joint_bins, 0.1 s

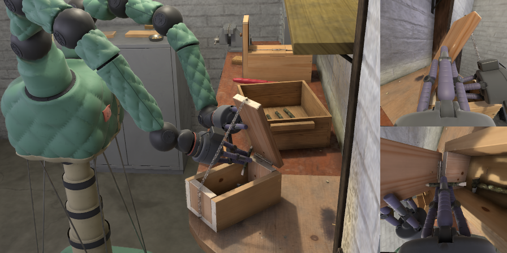R joints 30 24 66 50 102 37 -111, 676 -290 116, 81 39 -43, 5 -79 -62, 14. L joints -16 82 17 59 -40 -75 38, 685 -258 214, 58 -75 31, -75 -35 56, 30. Torso joints 387. Camera 793 -1398 762, -21 87 -44, 98 21 -5

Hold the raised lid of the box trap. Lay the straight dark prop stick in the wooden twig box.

128 112 126 145 118 121 138 0 128 128 128 128 128 128 128 1 128
